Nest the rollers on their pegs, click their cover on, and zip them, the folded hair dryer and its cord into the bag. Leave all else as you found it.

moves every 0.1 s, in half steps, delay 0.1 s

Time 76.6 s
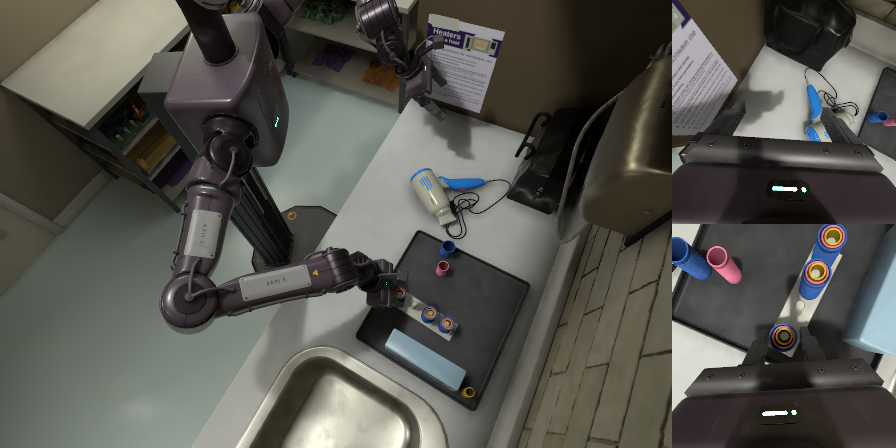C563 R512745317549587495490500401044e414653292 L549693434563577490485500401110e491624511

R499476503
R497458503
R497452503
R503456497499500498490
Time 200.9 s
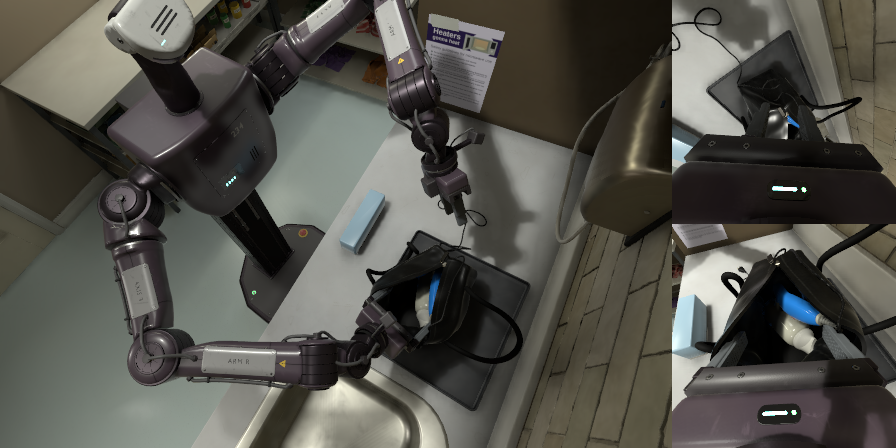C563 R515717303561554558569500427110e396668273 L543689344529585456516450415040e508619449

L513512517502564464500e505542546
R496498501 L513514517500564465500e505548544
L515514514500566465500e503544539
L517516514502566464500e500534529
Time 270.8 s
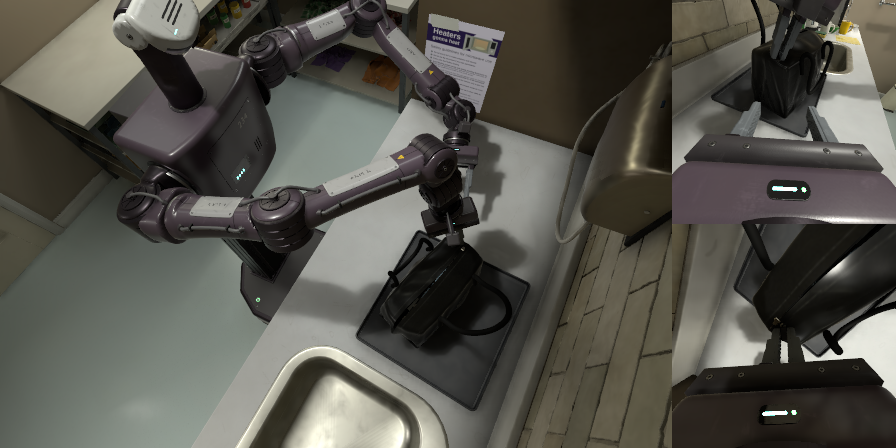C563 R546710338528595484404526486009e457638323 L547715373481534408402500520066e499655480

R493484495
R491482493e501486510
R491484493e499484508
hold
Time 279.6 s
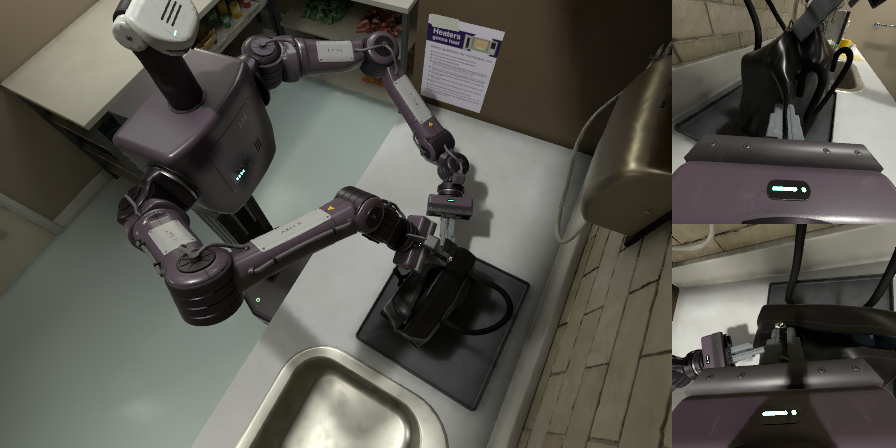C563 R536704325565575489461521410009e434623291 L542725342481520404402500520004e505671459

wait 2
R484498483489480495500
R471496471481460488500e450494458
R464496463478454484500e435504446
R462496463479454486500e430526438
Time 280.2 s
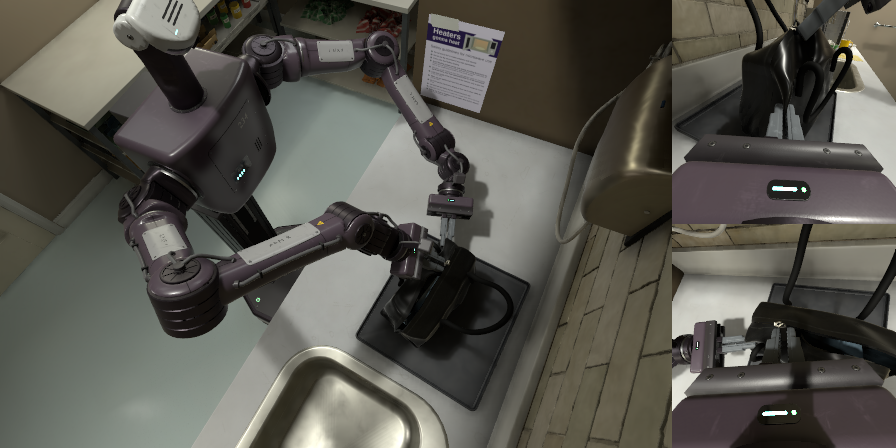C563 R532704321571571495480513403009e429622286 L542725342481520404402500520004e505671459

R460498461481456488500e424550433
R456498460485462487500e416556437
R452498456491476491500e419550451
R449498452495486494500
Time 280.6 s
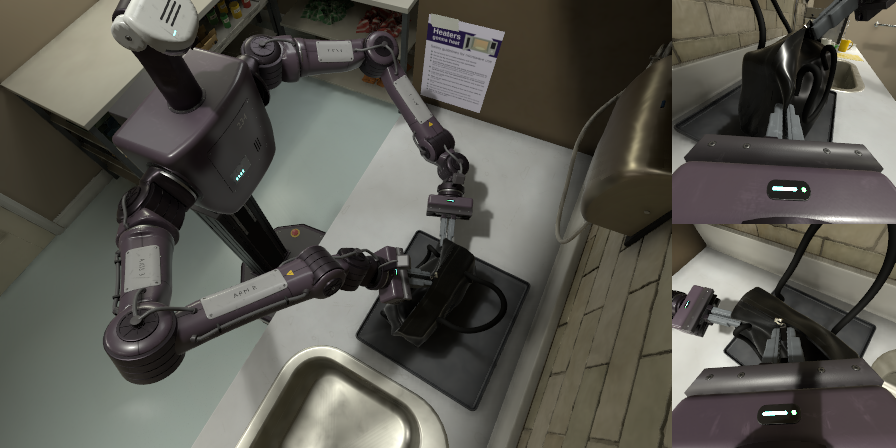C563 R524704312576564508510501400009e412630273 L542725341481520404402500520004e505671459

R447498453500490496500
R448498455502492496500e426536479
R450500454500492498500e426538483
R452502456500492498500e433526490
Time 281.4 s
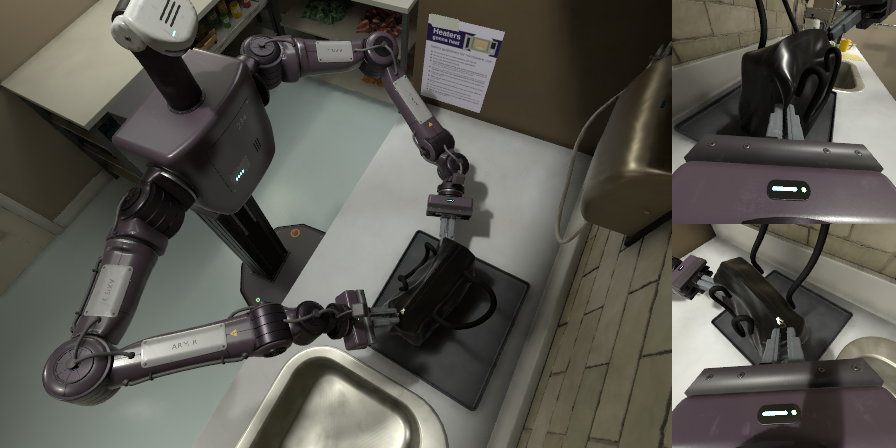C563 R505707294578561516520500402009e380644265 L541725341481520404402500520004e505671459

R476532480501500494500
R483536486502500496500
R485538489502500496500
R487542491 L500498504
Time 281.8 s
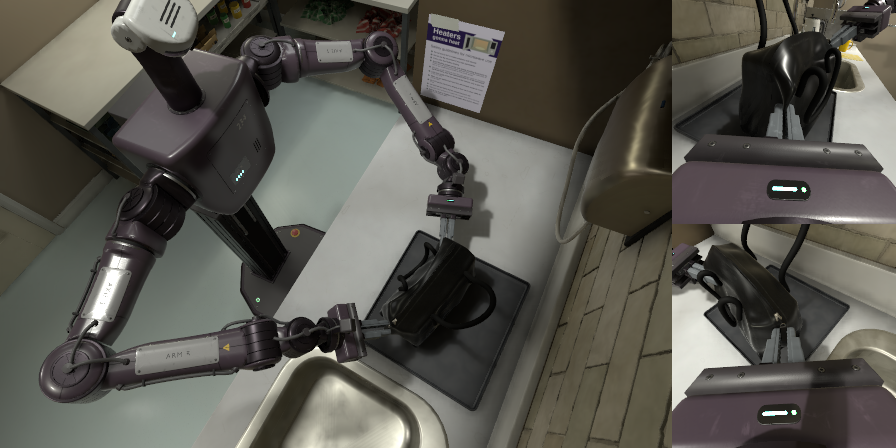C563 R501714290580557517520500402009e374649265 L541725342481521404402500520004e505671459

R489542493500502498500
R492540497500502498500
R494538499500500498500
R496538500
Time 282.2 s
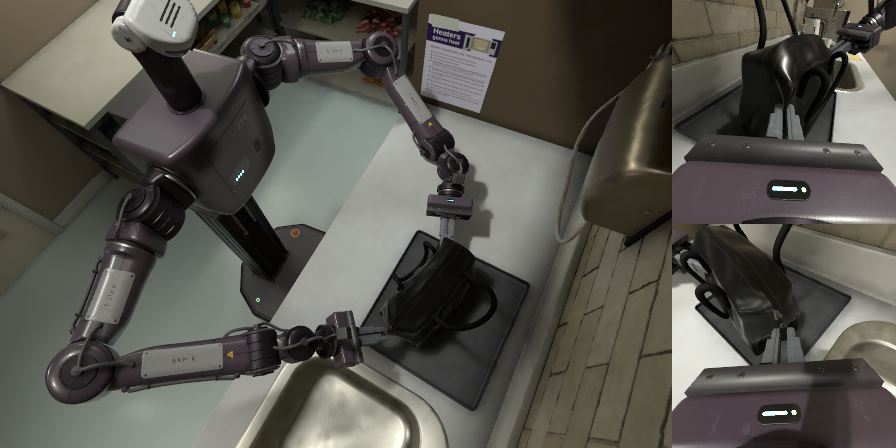C563 R499723288581556516520500402009e374651265 L541725341481521404402500520004e505671459

R496538502
R496534500
R496520500
hold
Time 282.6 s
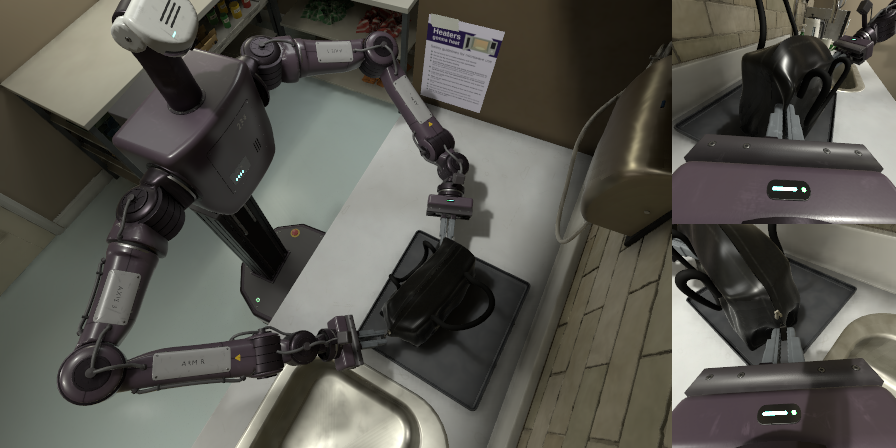C563 R499731288581556517520500402009e377653265 L542725341481521404402500520004e505671459

hold
hold
hold
R496508498500500502500e506510499 Le500502496
R494520497500500504500e504512500
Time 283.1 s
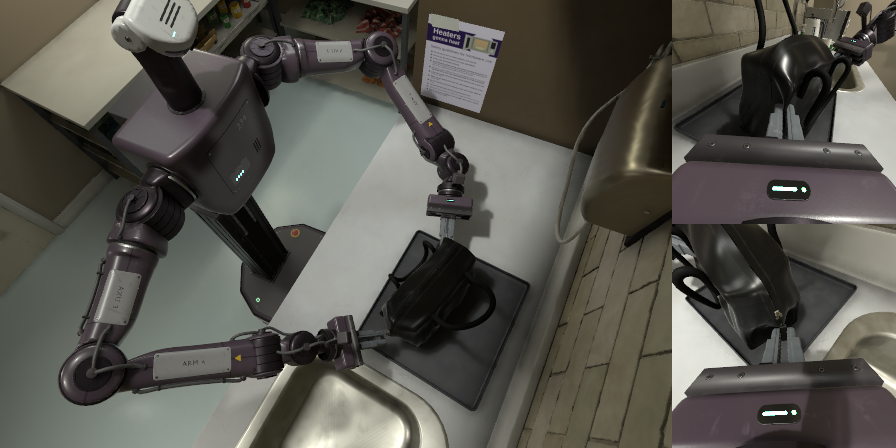C563 R499731288581556517520500402009e377654265 L541725342481521404402500520004e505671459

R489524495498500504500e506510499
R489522495498500504500e508512501
R489524495e508508499
R489524495498502504500
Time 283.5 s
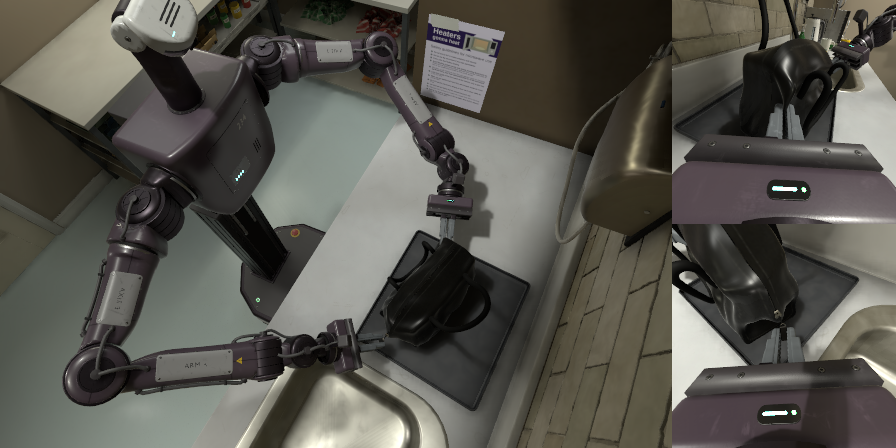C563 R497736286580558517520500402009e377656265 L541725341481521404402500520004e505671459

R494514497
hold
hold
hold
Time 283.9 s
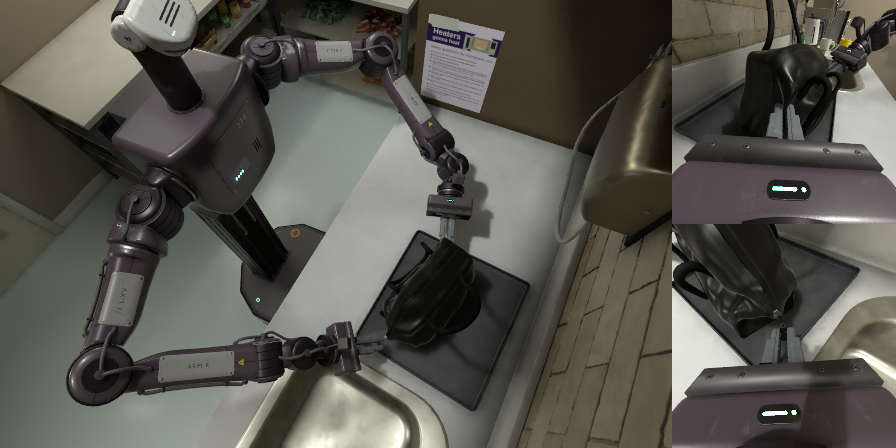C563 R496739285579559516520500402009e378656265 L541725341481521404402500520004e505671459

hold
hold
hold
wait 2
R494502499
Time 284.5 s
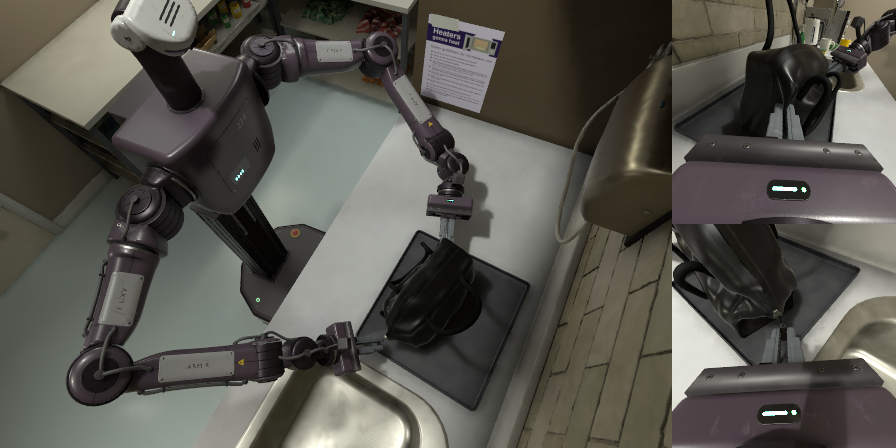C563 R496739285579559516520500402009e378656265 L541725341481521404402500520004e505671459

R489506493
R487508491
R489508491
R491504495
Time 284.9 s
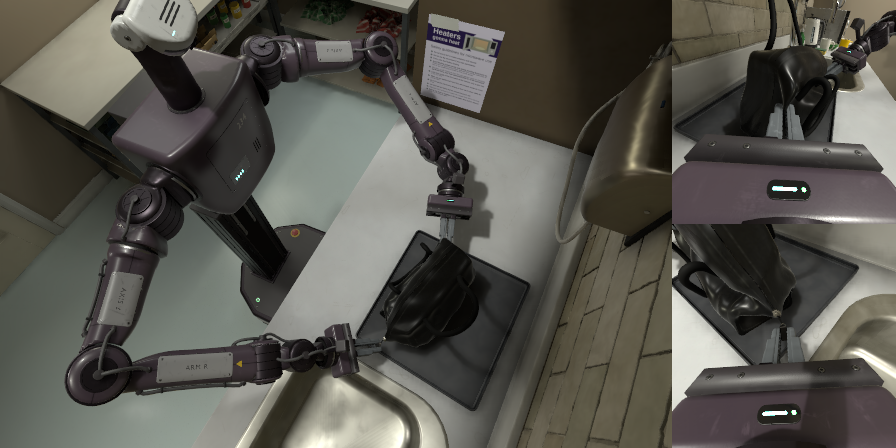C563 R495740284579559516520500402009e376657265 L541725341480521404402500520004e505671459

hold
R496502498
hold
R498498500 L500498504
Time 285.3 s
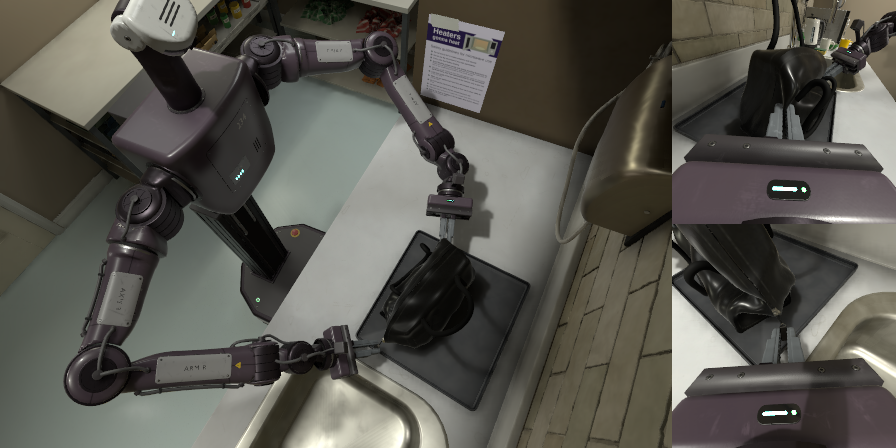C563 R494740284579559516520500402009e376657265 L541725341480521404402500520004e505671459

R505488510 L496498498
R514476517 L491498495500500500540
R518468522500500500500 L492500497500500500540
R520464524 L496498504500500500540
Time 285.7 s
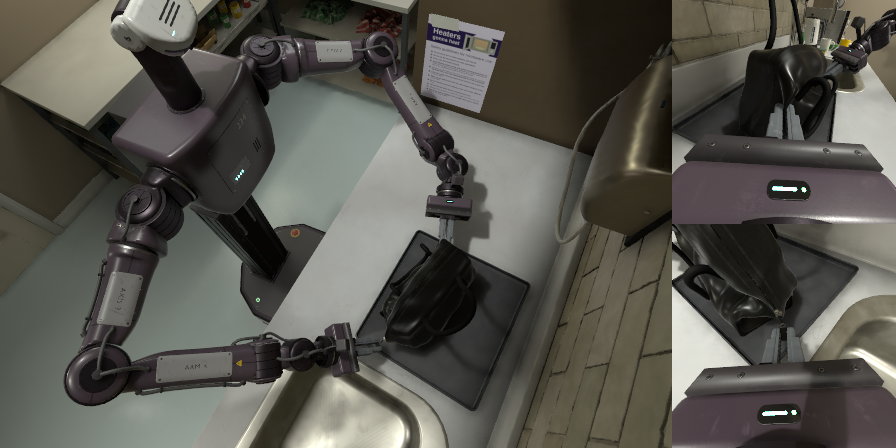C563 R496738285579559515519500402009e377656265 L541725341480521404402500520004e505671459

R520466522 L503494528500500500540
R520466524 L511490551500500500540
R518466524 L514486563500500500540
R518468522500500500511 L514482565500500500533
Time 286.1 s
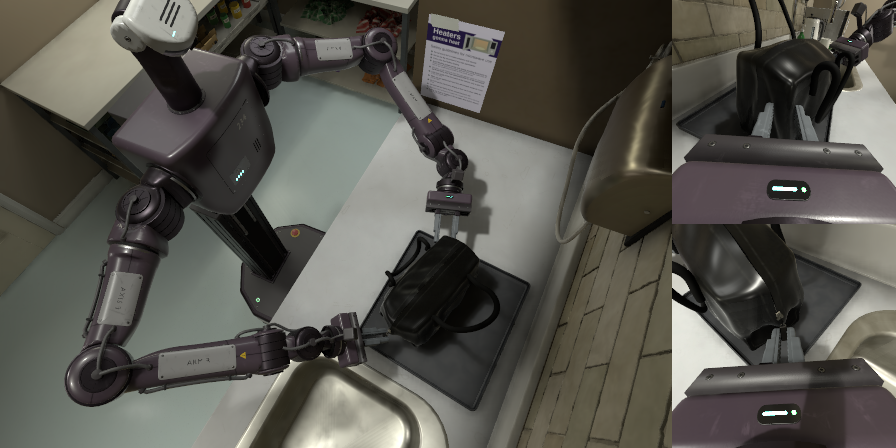C563 R501731290579559516520500402009e379655265 L542725346481521404402500520037e504670462

R511480515 L516480563
R501490506 L515472559504502498500
R478484498 L517456557516502497500
R459470492500498500530 L521442558528500493500
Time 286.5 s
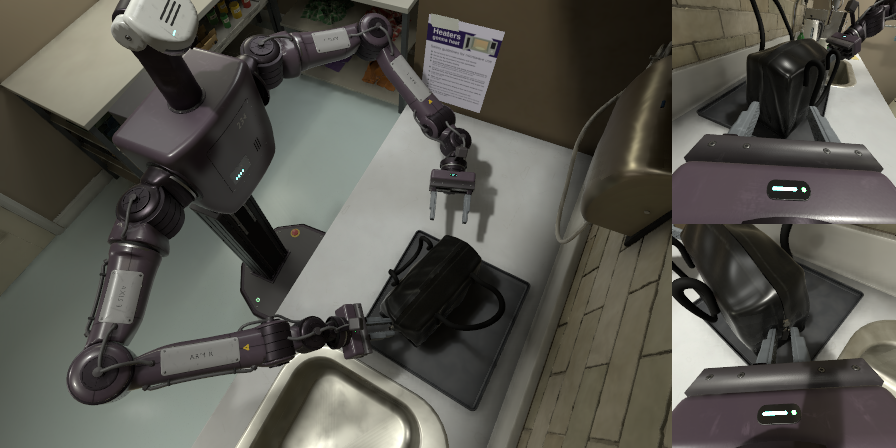C563 R503727293579559516519500402020e378654265 L546719361481524405402500520070e501662474

R451460486502496498500 L519432558532500493500
R448456485501492494500 L519432554532500493500
R444448477505478488500 L520438548530500493500
R443440469506464481500 L518450539524502496500e497442494
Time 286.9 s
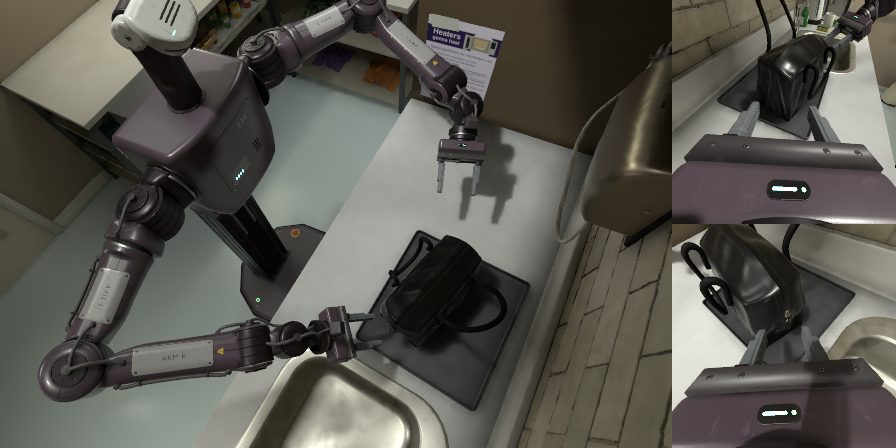C563 R492718290580557521525500403050e362654268 L551705373483545412402501519070e499646479

R445444467508462481500 L510472523514500499500
R453450474507468483500 L503490508506500499500
R473470486503480490500
R492488497
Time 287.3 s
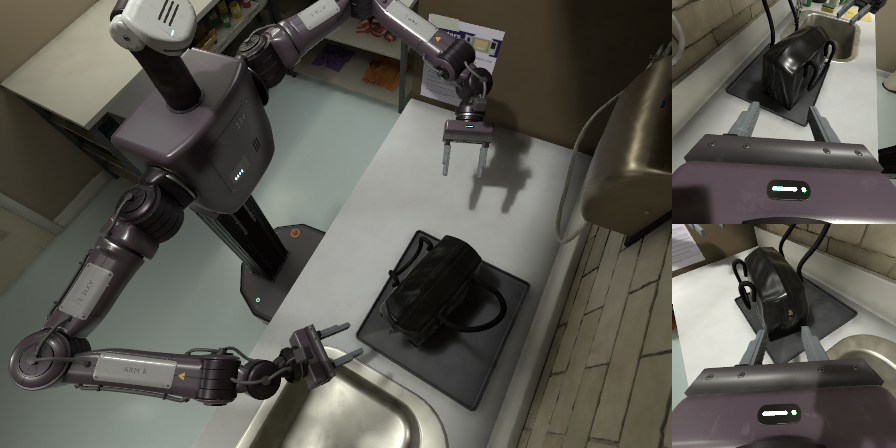C563 R481706283579545542547500412050e353654272 L553700377483553417402500520070e498641479

hold
hold
hold
hold
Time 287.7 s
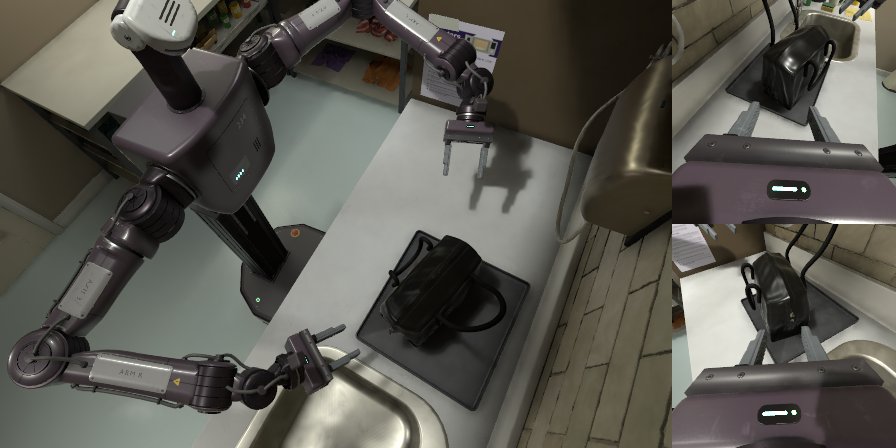C563 R481706283578544544549500413050e353654271 L553700377483553417402500520070e498641479

R498500502
R500500502
hold
hold
hold
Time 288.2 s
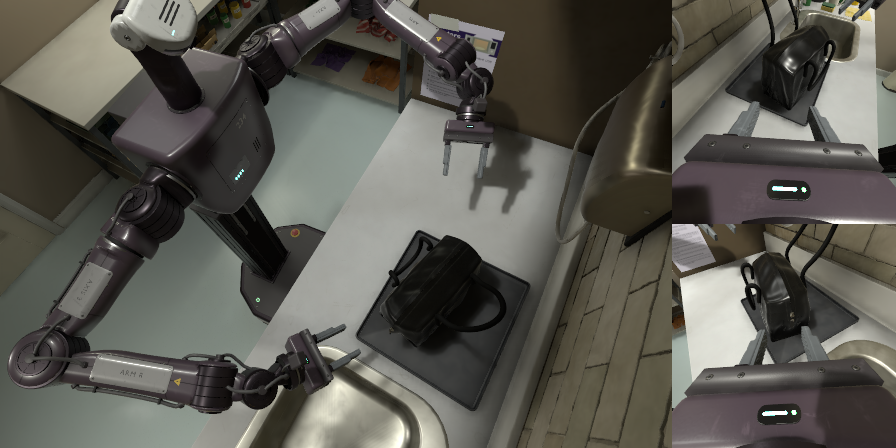C563 R481706283578544544549500413050e353654271 L553700377483553417402500520070e498641479

R498498502
hold
hold
hold
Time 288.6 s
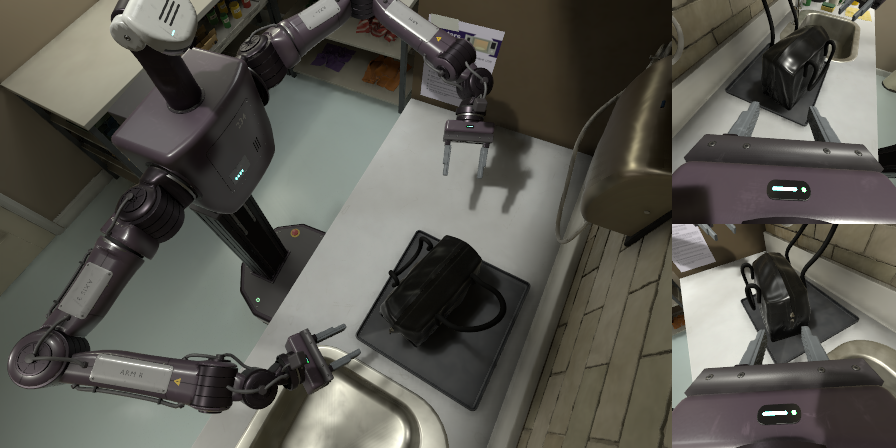C563 R481706283578544544549500413050e353654271 L553700377483553417402500520070e498641479

hold
hold
hold
hold
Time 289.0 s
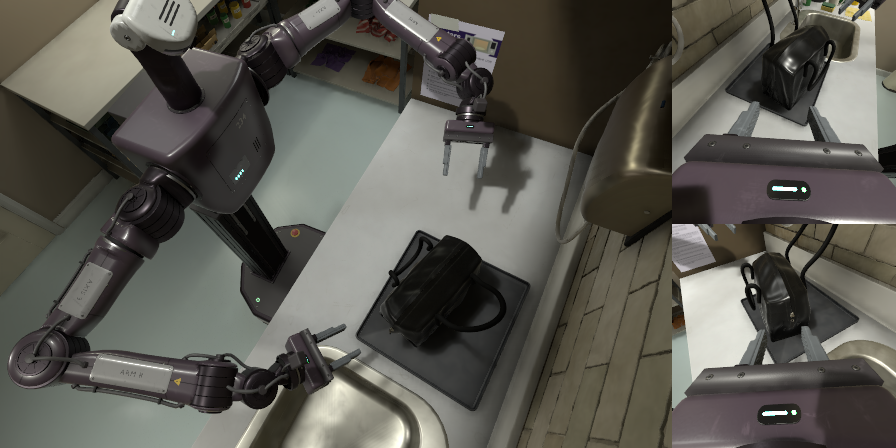C563 R481706283578544544549500413050e353654271 L553700377483553417402500520070e498641479

done
